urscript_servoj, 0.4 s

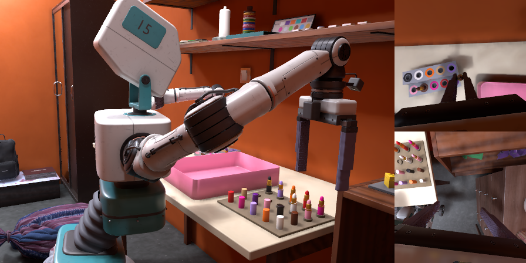R joints 156 64 -129 82 -68 115 -167, 389 -469 246, 0 0 -100, 0 -100 0, 128. L joints 124 57 -120 70 94 -74 31, 606 501 133, 39 15 -91, 36 -93 0, 18. Torso joints 215. Base. Camera -87 -1075 463, 30 94 -17, 95 -30 2
servoj([2.7142, 1.1160, -2.2557, 1.4252, -1.1830, 2.0096, -2.9105]) # right
rq_move(0) # right
servoj([2.1585, 0.9953, -2.0861, 1.2224, 1.6450, -1.2947, 0.5458]) # left
rq_move(219) # left
set_torso([0.215])
set_base([0.000, 0.000, 0.0000])

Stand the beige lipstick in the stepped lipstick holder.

servoj([2.7141, 1.1153, -2.2558, 1.4235, -1.1830, 2.0104, -2.9114]) # right
servoj([2.0547, 0.9726, -2.0833, 0.9224, 1.7051, -1.2339, 0.3336]) # left
rq_move(255) # left
